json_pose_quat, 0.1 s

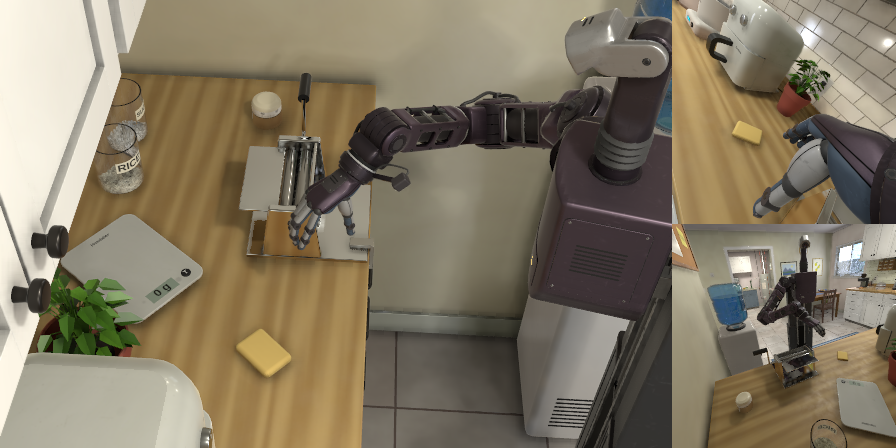R 456 -68 164, 2 19 -98, 73 66 15, 81, tips 13 -8 104, 18 86 105, 3 88 105, -11 88 102, -23 86 87. Camera 172 954 1335, 17 -66 -73, -96 -27 2
{"arm": {"position": [0.456, -0.068, 0.164], "rotation": [0.027, -0.400, -0.911, -0.093], "gripper": 0.081, "thumb": [0.013, -0.008, 0.104], "index": [0.018, 0.086, 0.105], "middle": [0.003, 0.088, 0.105], "ring": [-0.011, 0.088, 0.102], "little": [-0.023, 0.086, 0.087]}}

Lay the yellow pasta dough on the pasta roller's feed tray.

{"arm": {"position": [0.476, -0.024, 0.134], "rotation": [0.020, -0.361, -0.930, -0.063], "thumb": [0.013, -0.009, 0.105], "index": [0.018, 0.088, 0.105], "little": [-0.024, 0.086, 0.086]}}
